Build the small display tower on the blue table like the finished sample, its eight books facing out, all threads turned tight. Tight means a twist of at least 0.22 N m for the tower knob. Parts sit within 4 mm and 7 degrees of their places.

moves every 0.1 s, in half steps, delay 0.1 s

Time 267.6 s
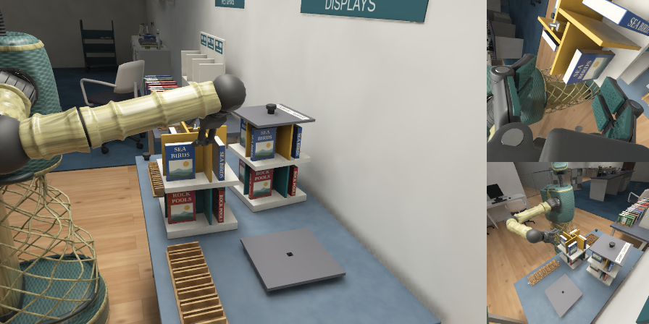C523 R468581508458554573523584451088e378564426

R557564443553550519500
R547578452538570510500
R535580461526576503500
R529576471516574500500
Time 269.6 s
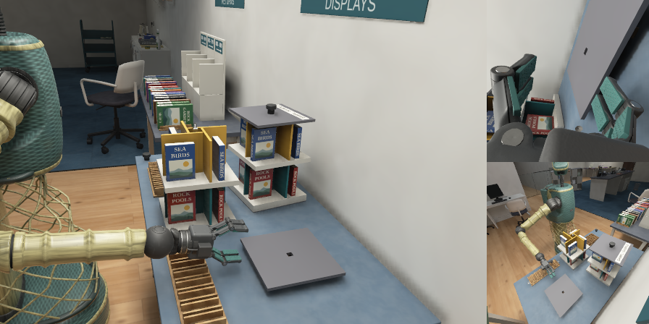C523 R499654475594517530484599495088e332621421

hold
hold
hold
R496492509
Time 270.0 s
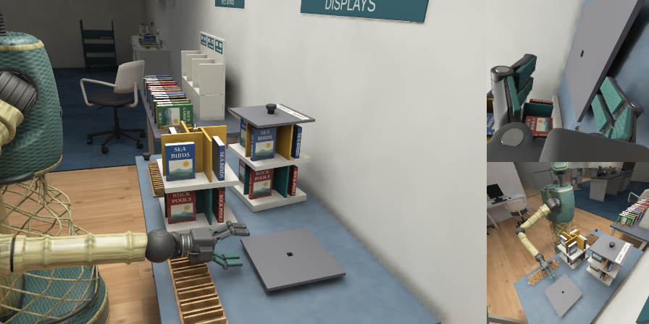C523 R500656474594517530484599495088e333621421

R495492512
hold
R498494507
hold
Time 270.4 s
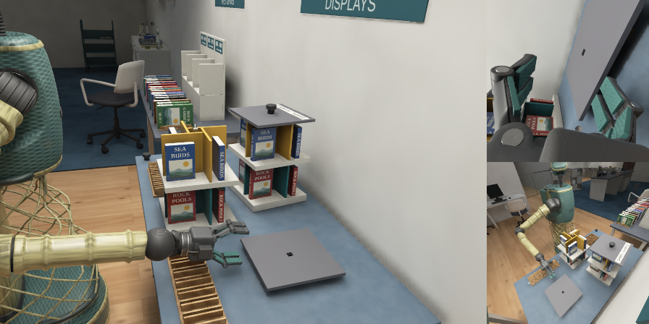C523 R499655475594517530484599495088e333620421

hold
R510514506
R524530510500498500500
R535538513
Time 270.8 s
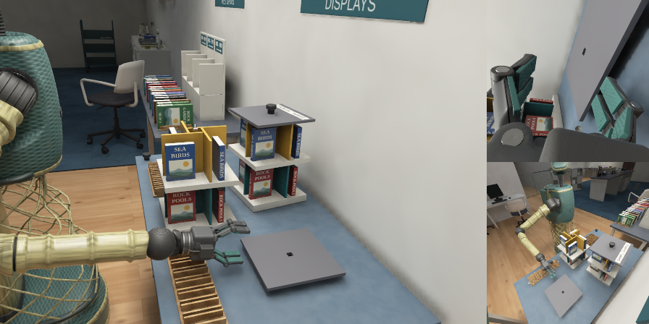C523 R501656476594517530484599495088e334620421

R539538512499500502500
R536528511
R533514507
R529508507
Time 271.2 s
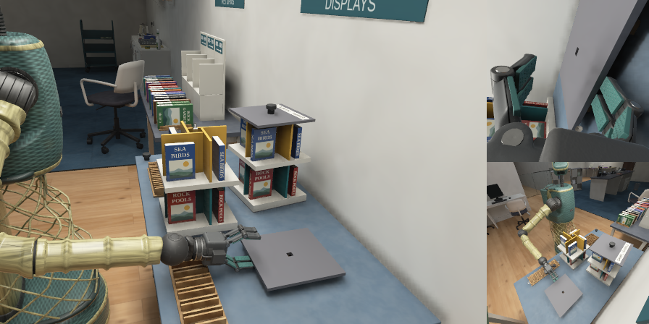C523 R509662479594518530483598494088e342627426

R527502507
R516502504
hold
hold
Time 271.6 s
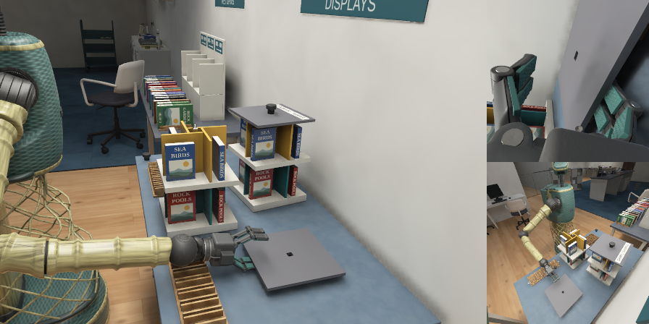C523 R514664480594518530483598494088e347628427

R497494503500500500460
R499496504500500500460
R499496504499498498460
R499496504499498498460
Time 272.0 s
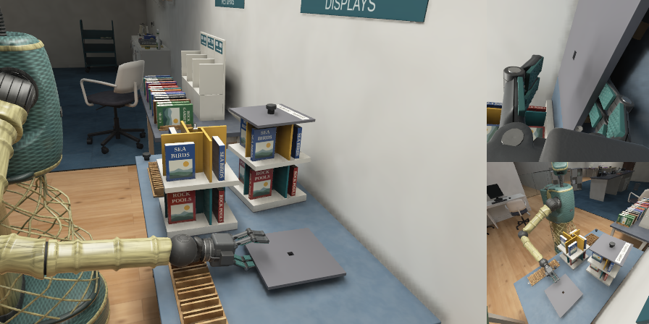C523 R514664480594518530483598494061e347627427

R499496502500500500460
R499496502500502500465
hold
R497496503500500500500
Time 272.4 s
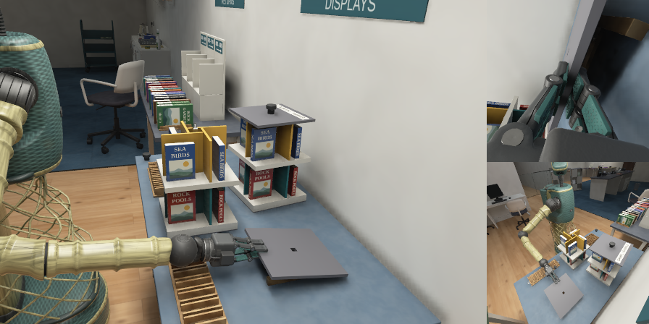C523 R514663480594518530483598494010e347627427

hold
R499498502
hold
hold
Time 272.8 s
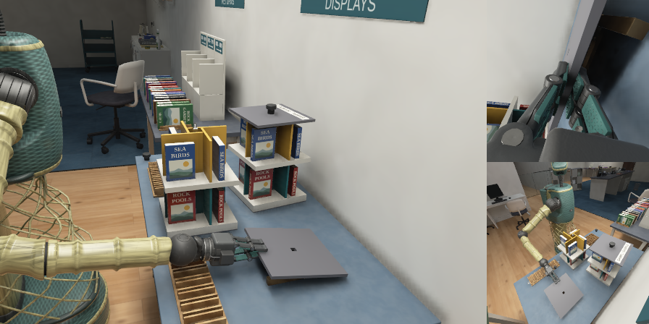C523 R514663480594518530483598494010e347626427

hold
hold
hold
R499502498
hold
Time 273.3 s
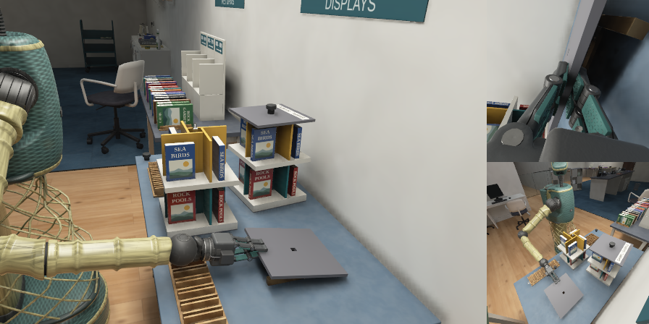C523 R514663480594518530483598494010e347627427

hold
hold
R500480500504500491500
R498458501509500479500
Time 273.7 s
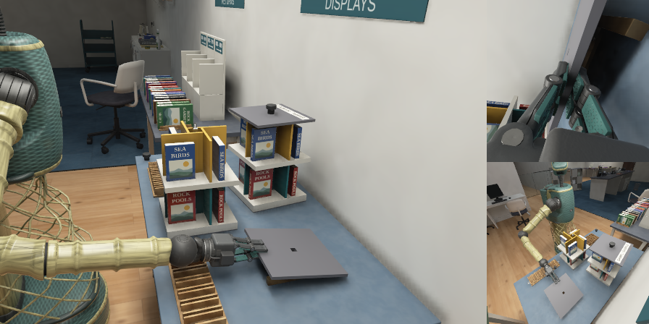C523 R514663480594518531483598494010e347627427

R498440499509500473500
R498428499507502473500
R498404501505502482500
R499386502
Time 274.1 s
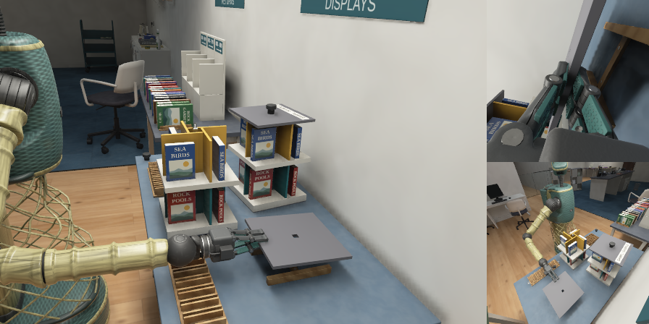C523 R514652479595501531499600500010e341643435

R497374503501498496500
R493374506499494496500
R489376511499488496500
R482376517501482496500
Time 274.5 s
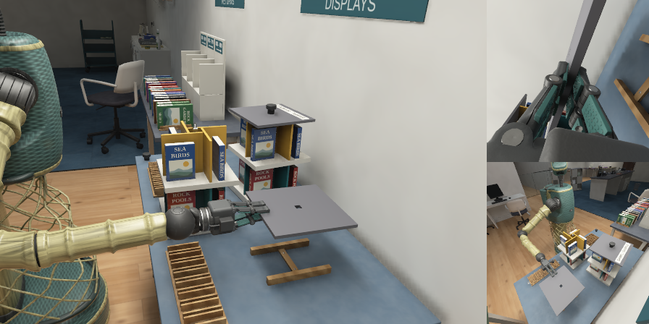C523 R513627479595499532500600501010e343623424

R471382524501474496500
R461388532501466496500
R449398541501456496500
R439408548501446496500e498498499
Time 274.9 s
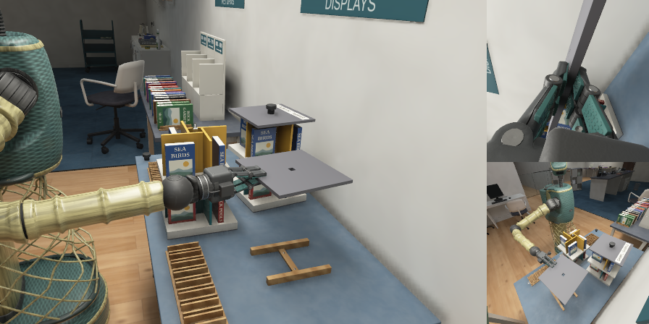C523 R508603485586499551500600501010e344601417

R435424551501442496500e510516506
R433442552501442496500e519514507
R434454553503440495500
R434460553503440497500
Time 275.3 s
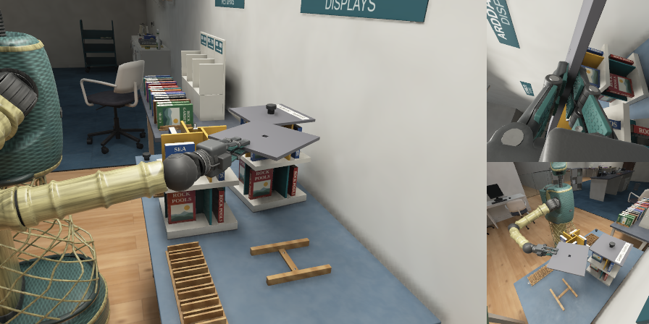C523 R495587496555500583500600501010e347596416

R434460553503440497500
R434462553503440497500
R434464553503438497500
R436470553502440499500
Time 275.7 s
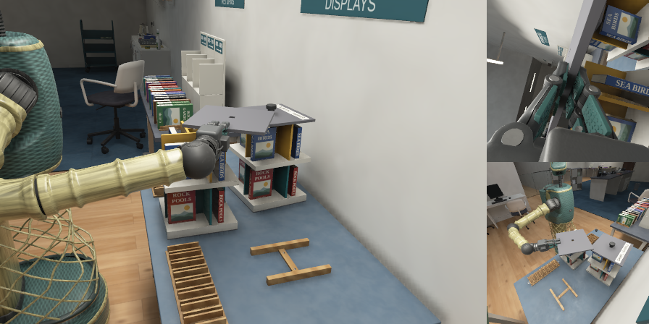C523 R481579507511499599500600501010e358589418

R446496546502450499500
R458526534502464499500
R474546520502480499500
R489550507502492499500
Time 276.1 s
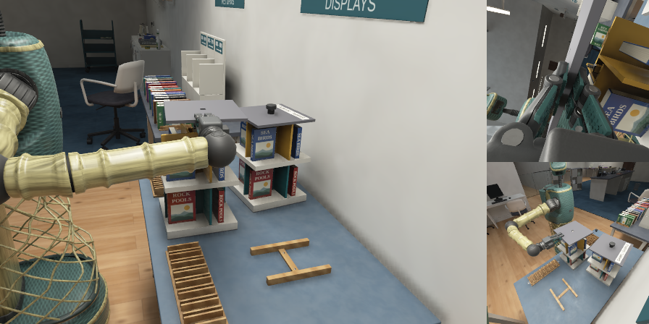C523 R469578517473499596499600501010e370576422

R498534499
R499514496
hold
hold
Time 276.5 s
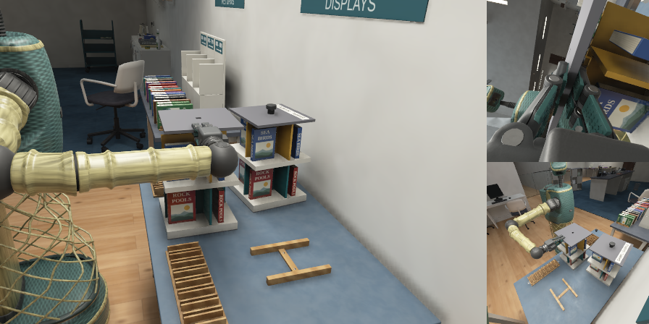C523 R468585518469499595500600501010e372575423

R500500500504500501500
hold
R498500501504500501500
hold
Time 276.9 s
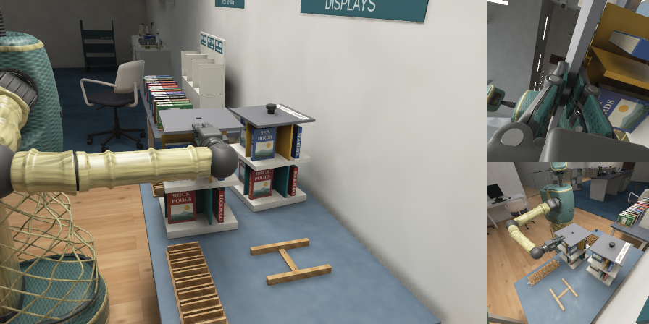C523 R468585517470499595500600501010e372575423

R496498501
hold
hold
hold
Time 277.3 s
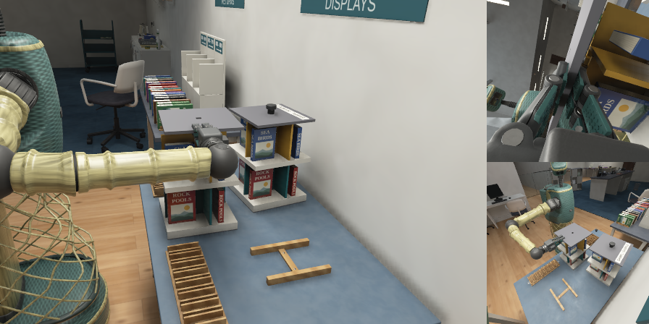C523 R468585517470498595500600502010e372575422

hold
hold
R495498505504500501500
hold
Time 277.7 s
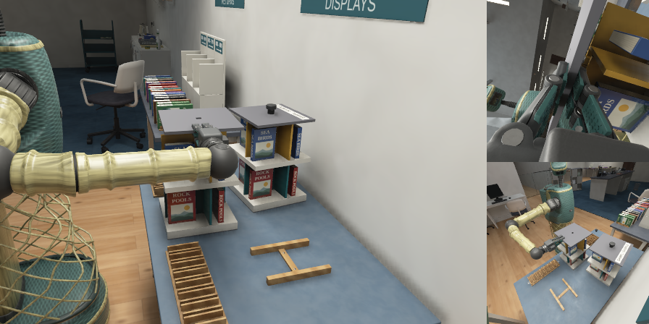C523 R468585517470498595500600502010e372575422

hold
hold
R497500505502498501500
R493504506
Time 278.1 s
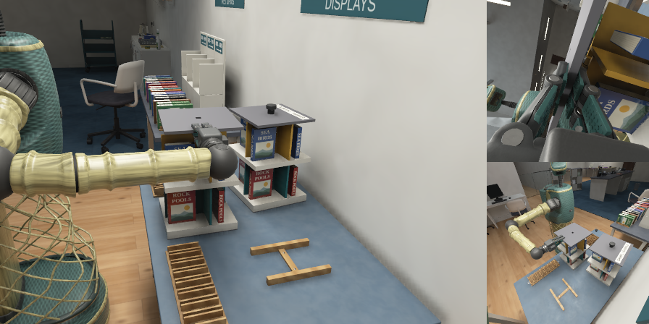C523 R468585517470497595499600503010e372575422

R490506509502496499500
R490506509502496499500
R492504508502496501500
R494506508502496501500
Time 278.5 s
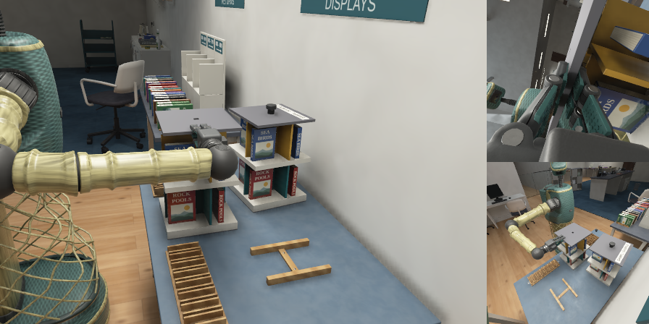C523 R467587519467498594499600502010e373574423

R495508505
R497510503
R496512501
R498512501
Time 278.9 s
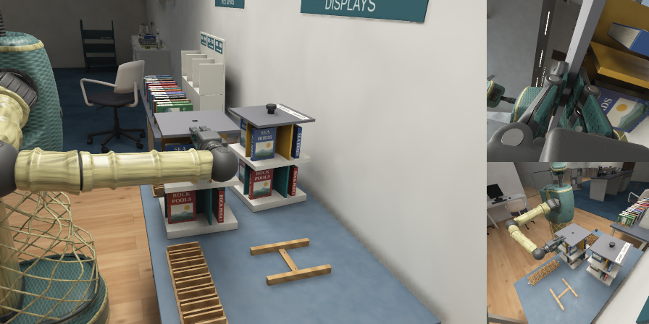C523 R466589519466498594499600502010e374573423

R499510502
R499510502
R498510501
R498510501
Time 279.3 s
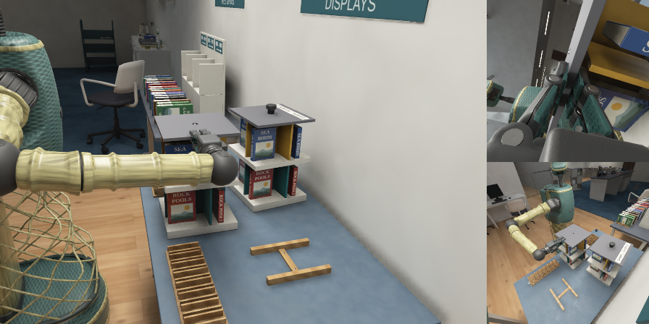C523 R466591519466498594499600502010e374573423

R497510503
R497512503
R497510503
hold
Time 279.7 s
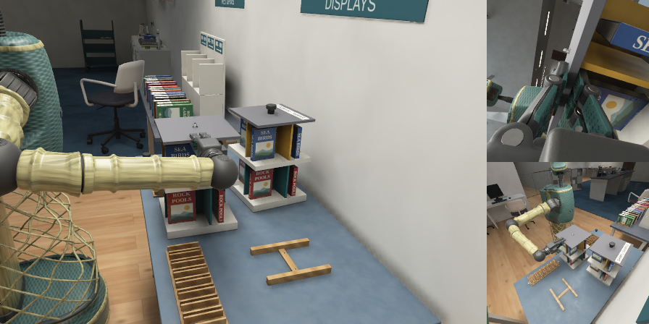C523 R466594519466497594499600503010e374573424

hold
R499498502
hold
hold
hold
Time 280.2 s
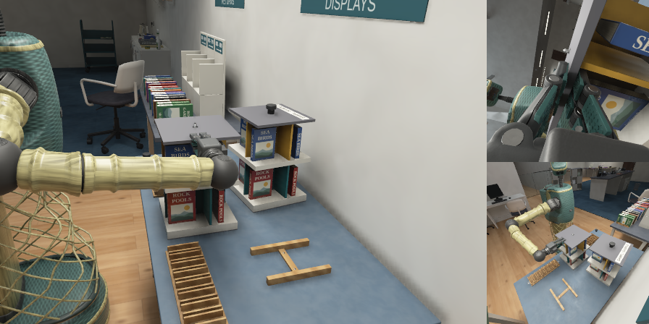C523 R466594519466497594499600502010e375573424

R497500503502500499514
hold
hold
hold
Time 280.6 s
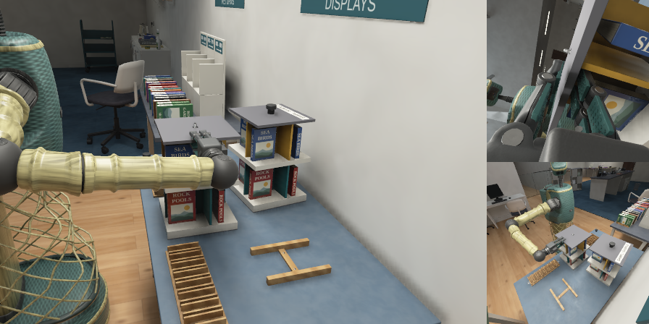C523 R466593519465497594499600503024e375573424

hold
R498502501
hold
hold
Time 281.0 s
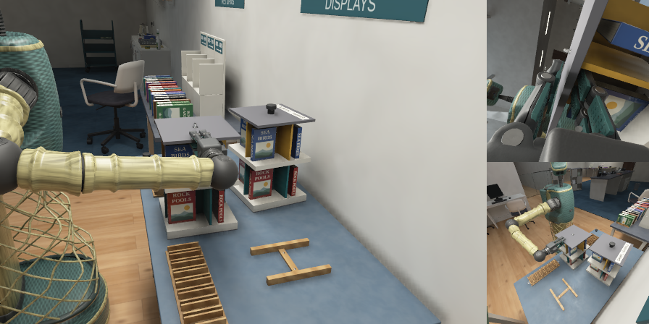C523 R466594519465497594499600503024e375573424

hold
hold
R500500500498500501500
R499502498
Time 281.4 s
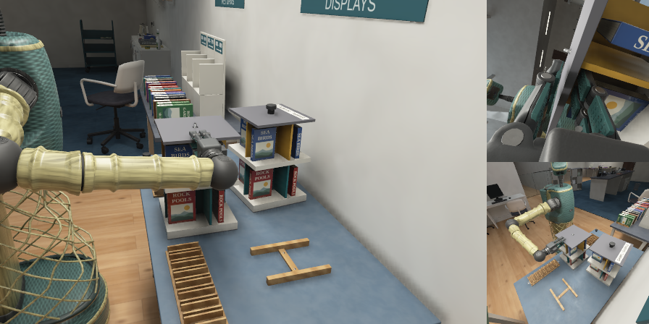C523 R466594519465497594499600503024e375573424

R499502498
hold
hold
R499502498
R505504482
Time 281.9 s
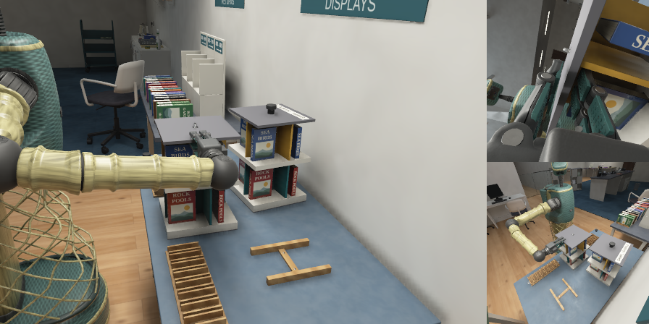C523 R466594519465497594499600503024e375573424

R513504465
R515496456
R515480456500500500534
R506446478498500499500
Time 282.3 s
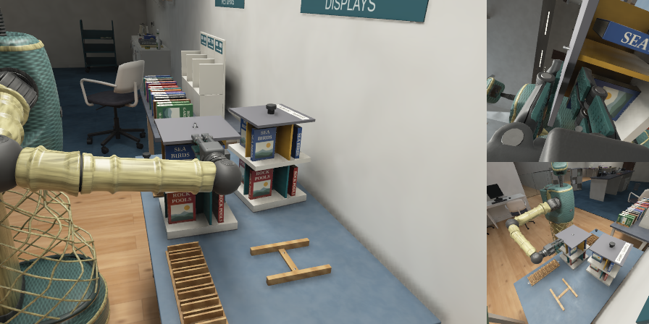C523 R469594512466497594499600502024e375573424

R494416508491498496500
R479410545478492487500
R469418577468486480500
R460442602460484474500
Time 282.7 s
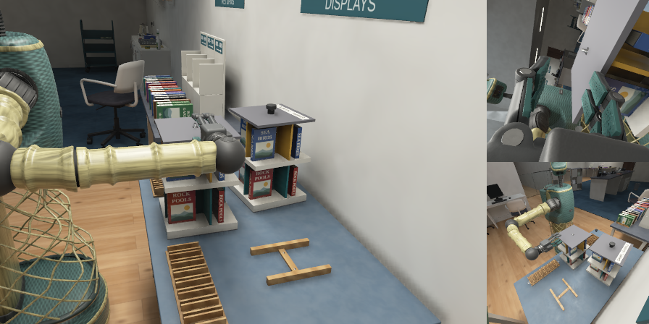C523 R469579511463506593503600495058e374572423

R453464617454482467500
R452476621452482461500
R453482623453482459500
R454490620458482460500
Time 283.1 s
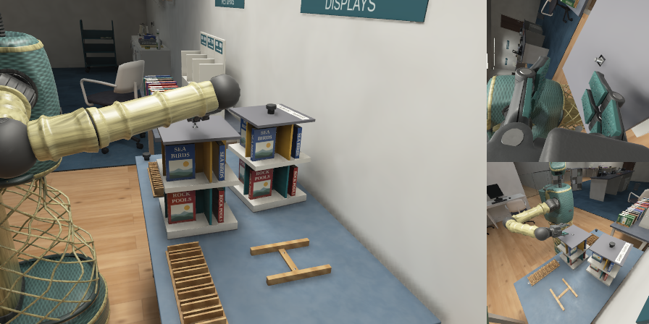C523 R460570533458544579529589465058e382558428

R453498617462480461500
R456508610469480463500
R456518605474478466500
R456530597479478470500e530454540
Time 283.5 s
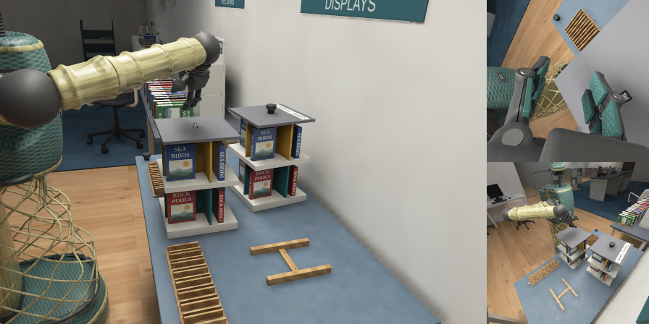C523 R450570559466576556559563450058e391538439

R458540588483478476500e533462543
R459550578487476483500
R459558569491476488500
R458564574493478489500
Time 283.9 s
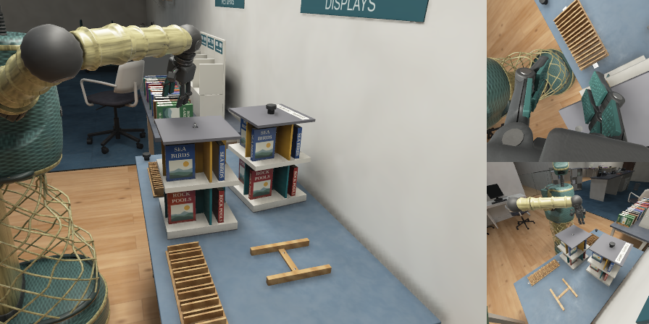C523 R439577582474589537579542454058e400524452

R452562588493478491500e549462582
R445562594492476492500e552466591
R445562594492476492500e550466600
R450562590492476492500e550468607
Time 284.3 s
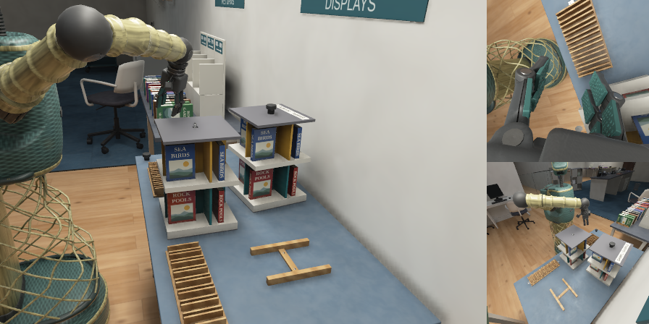C523 R429591599475593526588533467058e411513472

R452564584493476491500e548472615
R452566582495478491500e544478623
R450562588495478489500e538480631
R449560593495476489500e534484638
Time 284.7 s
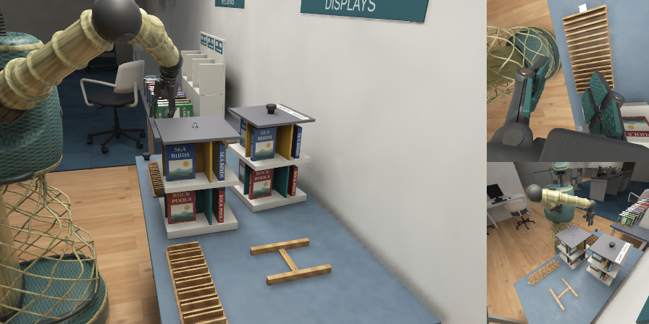C523 R418605618477596516595525482058e422506498

R450562590495476489500e527490642
R452564588495478489500e521496644
R450564589495478489500e513500646
R450562590497476488500e505504646
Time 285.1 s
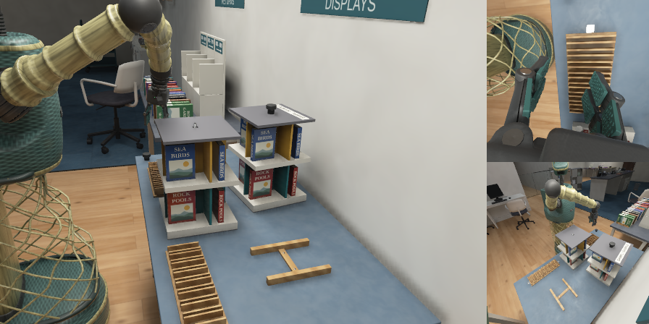C523 R407619638484598507599516499058e428503529

R450562590497476488500e499508646
R452562590499478488500e490512644
R454564587499478488500e483518642
R456570583499478490500e480528632
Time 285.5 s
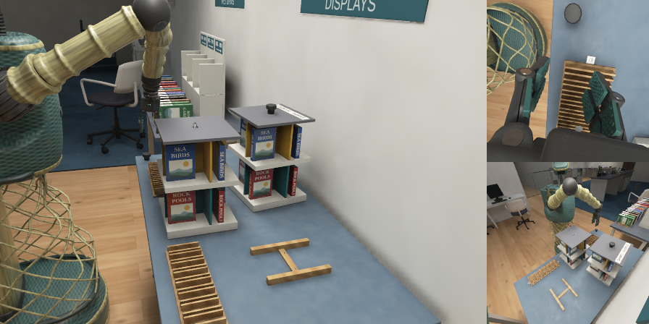C523 R396632658492600501598508517058e427505562

R460578573499482490500e480536622
R473582553500488492500e483542598
R486580533503492495500e491542571
R495570514e498538544
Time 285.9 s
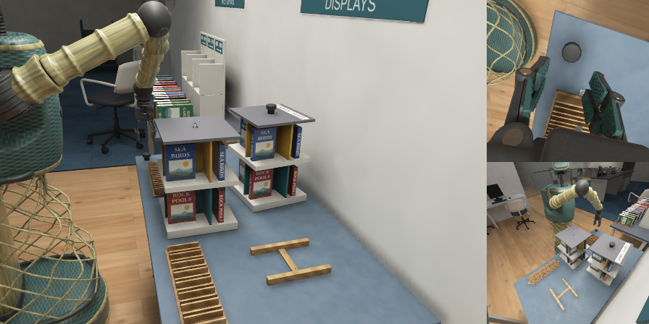C523 R387649673499600499595501531058e423513589

R501554504502500499500e501530527
R501530502e502518514
Re501504504
hold
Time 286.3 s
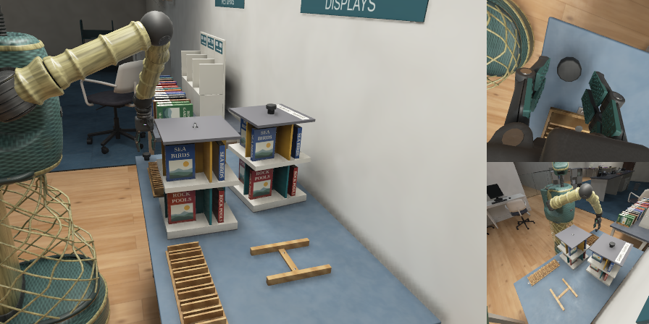C523 R386661675500600500594500533058e423519596

hold
hold
hold
hold
hold
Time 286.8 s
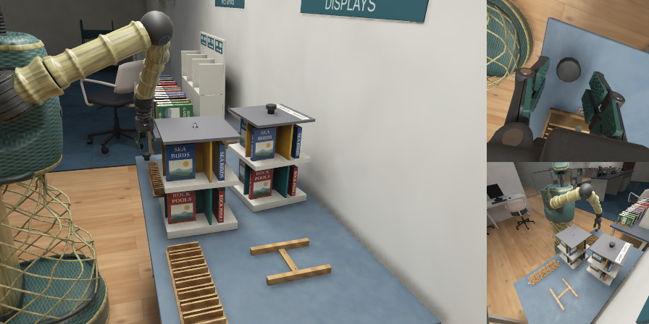C523 R386661675500600500595500533058e423519596

hold
R502498499
hold
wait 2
R499512502
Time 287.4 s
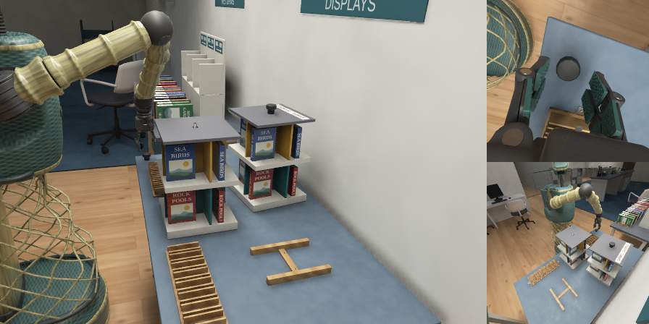C523 R387661675500600500595500532058e423519596

R497526505
R497536505
R499538504e501526518
R501534502e504526513
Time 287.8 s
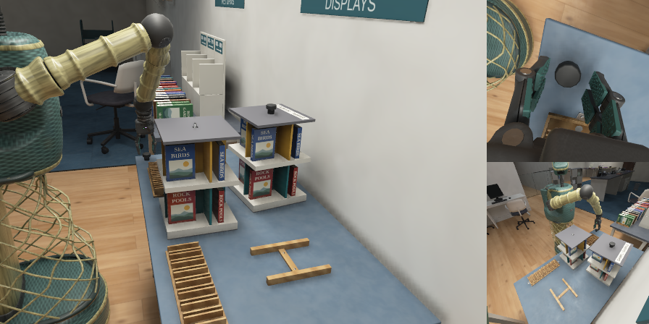C523 R386666676500600500595500532058e422522599

R500530500e503522512
R500518500
hold
hold
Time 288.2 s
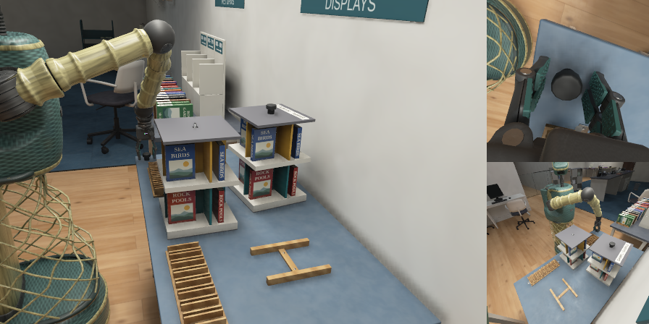C523 R386672676500600500595500532058e423527601

R498498499500500500460
R498500501500500500460
R500500500500500500460
R500500500500500500460
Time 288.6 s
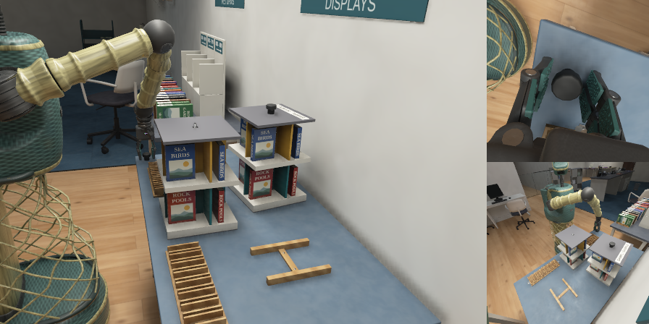C523 R386672676500600500595500532039e423526601

hold
hold
R500474500
R500446500e497464476
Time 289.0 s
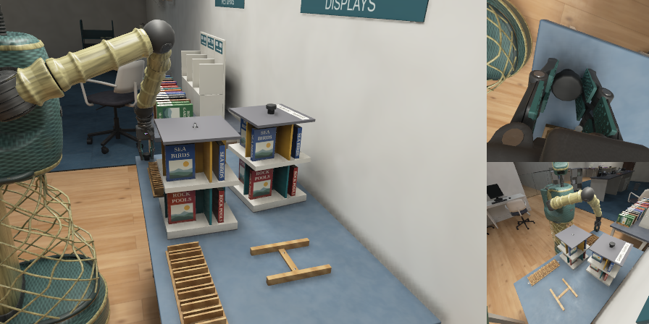C523 R386671676500600500595500532036e423526601

R501414498e499450459
R504394493500498500500e498440447
R508382483500494500500e500434432
R513382473498490501500e503440420
